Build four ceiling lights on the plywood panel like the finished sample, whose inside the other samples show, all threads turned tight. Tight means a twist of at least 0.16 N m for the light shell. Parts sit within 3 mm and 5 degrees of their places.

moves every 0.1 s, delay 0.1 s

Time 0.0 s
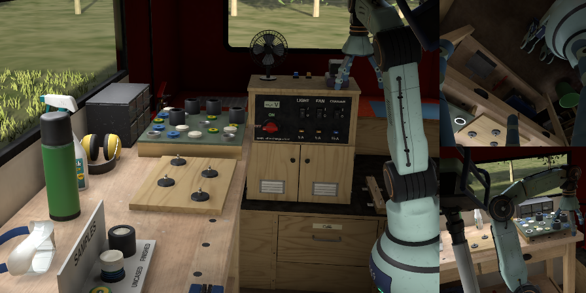C519 R608592667499600500512500401142t500418647i571541647m429541647e609551583

hold
R500498500
R501494500e502494500
R502489500e505486500
R504483500500500501500e507480500
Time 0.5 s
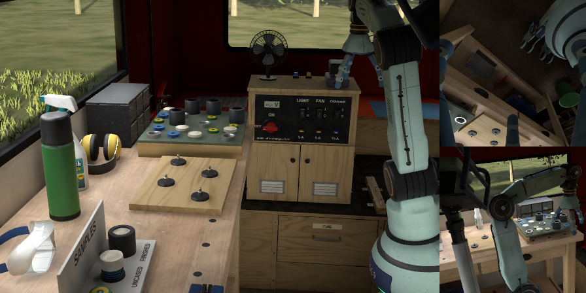C519 R608590667499600500512500401142t500418647i571541647m429541647e609550583

R505478501e507478501
R506472501500499501500e507477502
R506473501500499501500e506477502
R504478501500500501500e506478501
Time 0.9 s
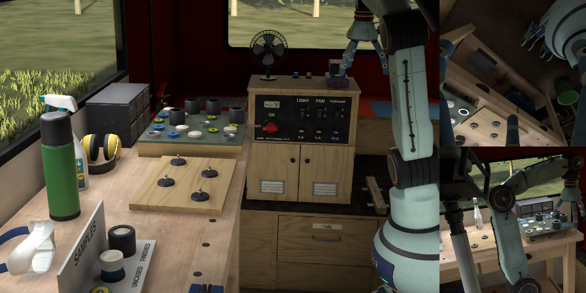C519 R610579668498600500513501401142t500418647i571541647m429541647e612541584

R503480500e505478501
R503480500500500501500e505479501
R503479500e504480501
R502480500500500501500e504480501
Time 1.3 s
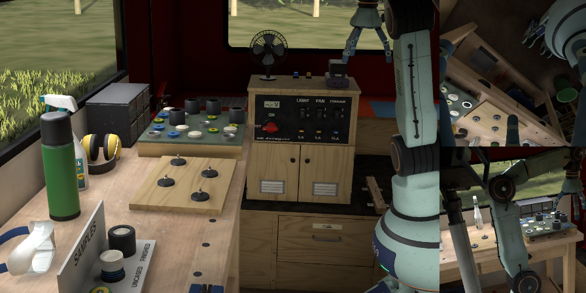C519 R612570668496600500513501401142t500418647i571541647m429541647e615531584

R501481500e503480501
R501482500500500501500e503480501
R501481500e502480501
R501481500500500501500e502481501
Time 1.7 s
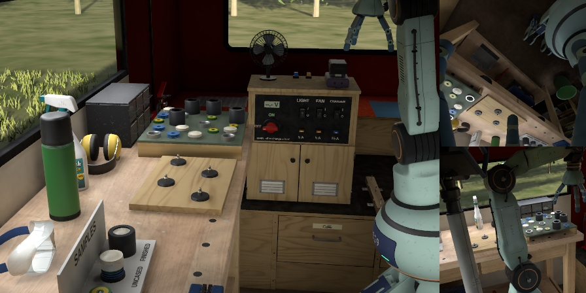C519 R612561668495600500513501401142t500418647i571541647m429541647e616522584

R500482500e502481501
R500482500500500501500e501480501
R500481500e501480501
R499480500500500501500e501480501
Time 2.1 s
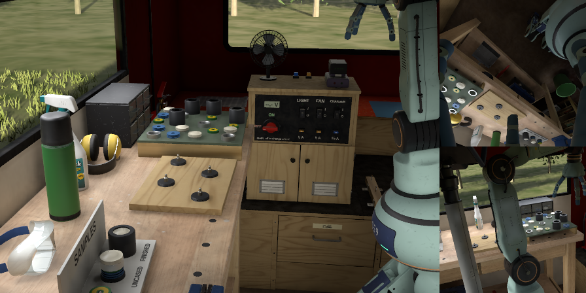C519 R612553668493600500513501401142t500418647i571541647m429541647e617514584

R499479500499500501500e501480501
R499479500499500502500e501478501
R499481500e501477499
R499484500500500501500e502477498
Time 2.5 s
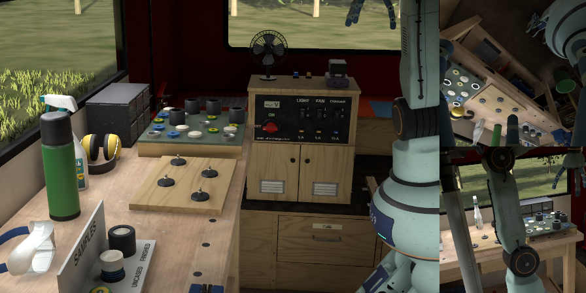C519 R612544668491600499513500401142t500418647i571541647m429541647e617505585

R499489500e501484498
hold
hold
R502499500
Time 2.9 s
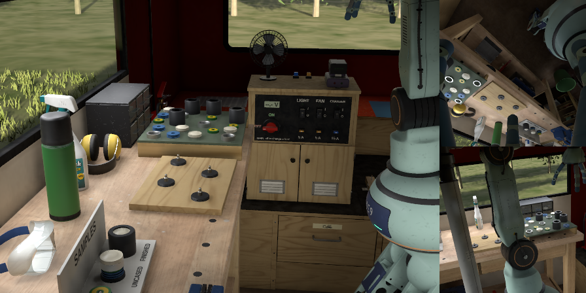C519 R611540668491600499513500401142t500418647i571541647m429541647e618498584

hold
hold
hold
B501498499
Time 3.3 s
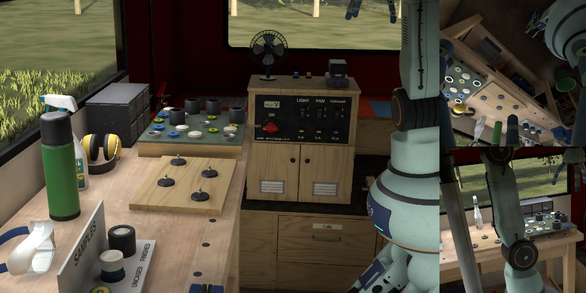C519 R612540668491600499513500401142t500418647i571541647m429541647e618498584

B503494497
B504490495
B506486494
B508482492
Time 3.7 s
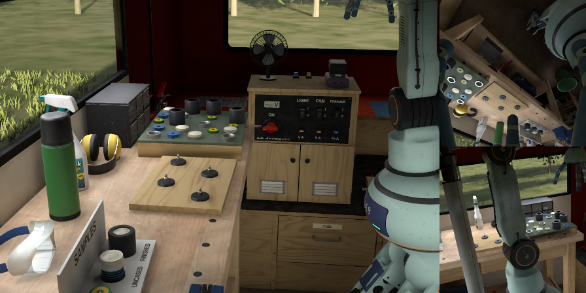C519 R611540670491600499512501401142t500418647i571541647m429541647e616498586

B510478490
B511475488
B512472487
B513469486
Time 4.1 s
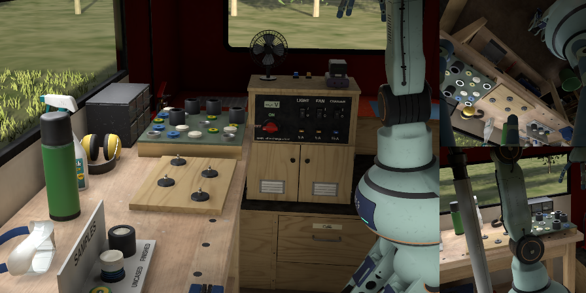C519 R608540680491600500509501400142t500418647i571541647m429541647e611498595

B514467485
B515465484
B516464483
B516463483
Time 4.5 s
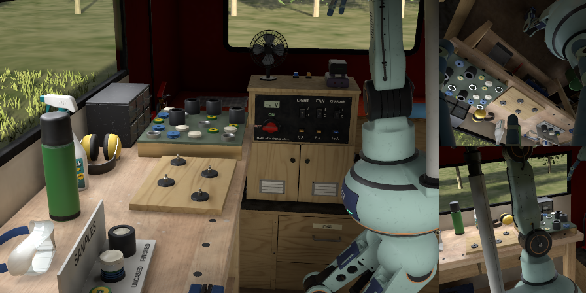C519 R604540695491600500504500400142t500418647i571541647m429541647e604498609

B516462483
B517462482
B516463482
B516463483
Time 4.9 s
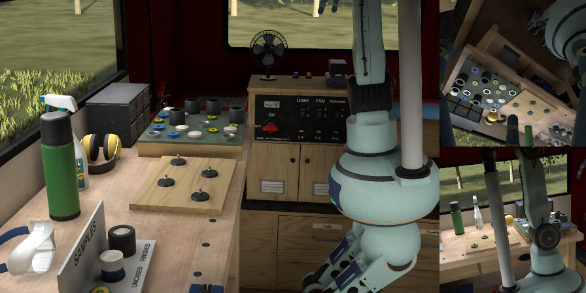C519 R601540712491600500499500400142t500418647i571541647m429541647e596498626

B515464484
B515466484
B514468485
B513471486
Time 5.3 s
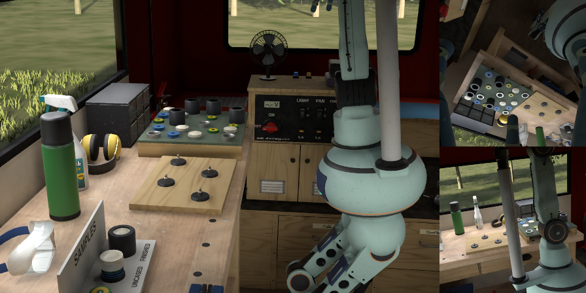C519 R598540728491600501494500400142t500418647i571541647m429541647e589498642

B511474488
B510476489
B509480491
B507484493
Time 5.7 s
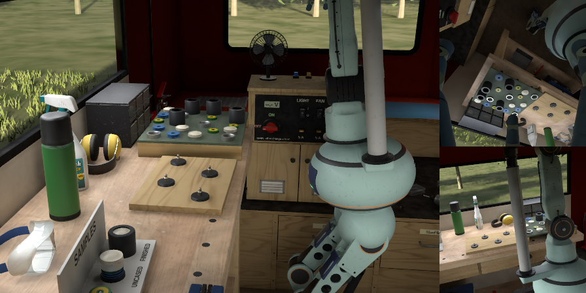C519 R597540739491600501490500400142t500418647i571541647m429541647e584498655

B505488495
B503492496
hold
hold
